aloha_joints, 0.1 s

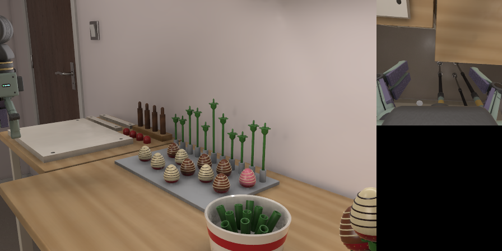R joints -101 110 62 128 57 98 145, 501 155 130, 0 0 -100, 0 -100 0, 120. Torso joints 612. Base. Camera 252 -782 358, 65 72 -24, 74 -67 -1
[-1.761, 1.919, 1.082, 2.241, 0.993, 1.705, 2.534, 1.00, 0.612, 0.000, 0.000, 0.000]

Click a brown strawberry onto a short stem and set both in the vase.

[-1.764, 1.919, 1.078, 2.244, 0.991, 1.705, 2.533, 1.00, 0.612, 0.043, 0.013, -0.045]
